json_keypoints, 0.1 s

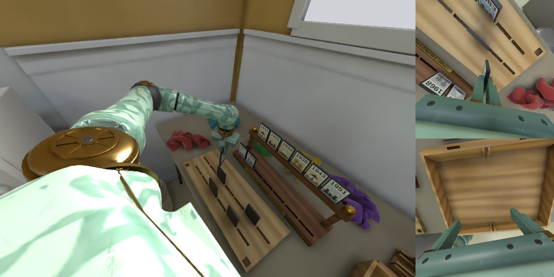R 352 -355 981, 1 0 -100, 1 -100 0, 110. L 448 388 891, -1 0 -100, -40 92 0, 7. Base. Camera 107 66 1407, 45 58 -68, 79 -61 0
{"right": {"points": [350.9, -354.8, 1101.3, 351.2, -290.3, 981.1, 352.1, -419.9, 981.5]}, "left": {"points": [449.1, 387.7, 1010.5, 442.8, 399.9, 890.6, 453.4, 375.4, 890.5]}, "base": [0.0, 0.0, 0.000]}

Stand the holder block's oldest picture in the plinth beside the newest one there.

{"right": {"points": [350.9, -355.1, 1101.3, 351.2, -290.5, 981.2, 352.1, -420.1, 981.4]}, "left": {"points": [466.4, 356.8, 1013.1, 466.3, 366.5, 893.0, 465.7, 346.5, 893.1]}}
